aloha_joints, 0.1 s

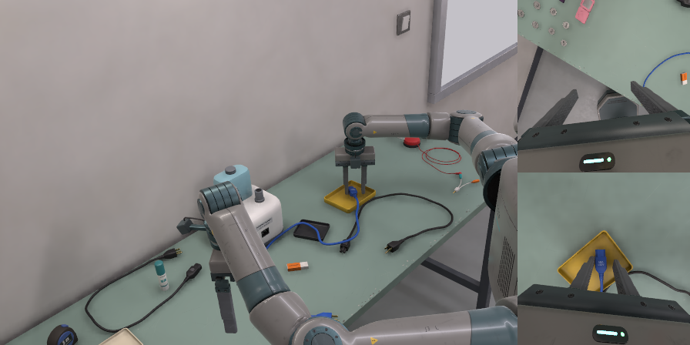R joints -13 76 16 101 -108 95 -86, 422 -676 26, 0 -9 -100, -100 -5 0, 45. L joints 91 18 -68 77 86 -112 58, 683 95 246, 0 0 -100, 0 -100 0, 128. Torso joints 650. Camera 442 923 1074, 16 -84 -51, -99 -13 -10
[1.590, 0.322, -1.193, 1.347, 1.499, -1.948, 1.016, 1.00, -0.223, 1.327, 0.273, 1.755, -1.890, 1.660, -1.510, 0.35, 0.650]

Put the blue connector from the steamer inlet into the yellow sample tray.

[1.589, 0.323, -1.193, 1.348, 1.499, -1.948, 1.016, 1.00, -0.224, 1.337, 0.292, 1.764, -1.876, 1.679, -1.504, 0.35, 0.650]
